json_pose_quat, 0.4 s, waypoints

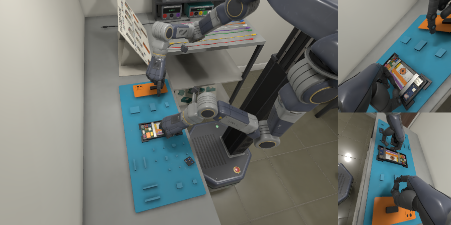R 414 -156 875, -9 -17 -98, 49 85 -19, 0, tips 33 78 94, 28 109 121, 5 40 64, -10 37 59, -22 38 55. L 415 87 831, -5 0 -100, -97 24 5, 4, tips 18 -33 107, 18 -61 108, 6 -43 74, -10 -40 66, -21 -39 59. Base. Camera 553 447 1518, -18 -55 -82, -97 24 5
{"right": {"position": [0.414, -0.156, 0.875], "rotation": [0.024, -0.255, -0.962, 0.093], "gripper": 0.000, "thumb": [0.033, 0.078, 0.094], "index": [0.028, 0.109, 0.121], "middle": [0.005, 0.040, 0.064], "ring": [-0.010, 0.037, 0.059], "little": [-0.022, 0.038, 0.055]}, "left": {"position": [0.415, 0.087, 0.831], "rotation": [0.018, 0.616, -0.788, -0.015], "gripper": 0.004, "thumb": [0.018, -0.033, 0.107], "index": [0.018, -0.061, 0.108], "middle": [0.006, -0.043, 0.074], "ring": [-0.010, -0.040, 0.066], "little": [-0.021, -0.039, 0.059]}, "base": [0.000, 0.000, 0.000]}

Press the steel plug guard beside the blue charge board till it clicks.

{"right": {"position": [0.414, -0.156, 0.874], "thumb": [0.033, 0.078, 0.095], "index": [0.029, 0.110, 0.121], "little": [-0.022, 0.037, 0.055]}, "left": {"position": [0.434, 0.128, 0.836], "rotation": [0.011, 0.423, -0.906, -0.013], "gripper": 0.005}}
